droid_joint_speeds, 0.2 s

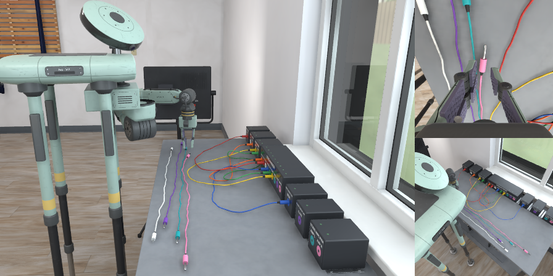R joints -110 99 77 137 -105 -92 -100, 470 203 70, 0 1 -100, 95 -32 0, 23. Torso joints 591. Base. Camera 155 -1431 597, 24 93 -29, 97 -25 0

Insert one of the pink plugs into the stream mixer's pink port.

[-0.02, -0.03, 0.13, 0.12, 0.12, 0.10, 0.14, 0.81, 0.000, 0.000, 0.000, 0.00]
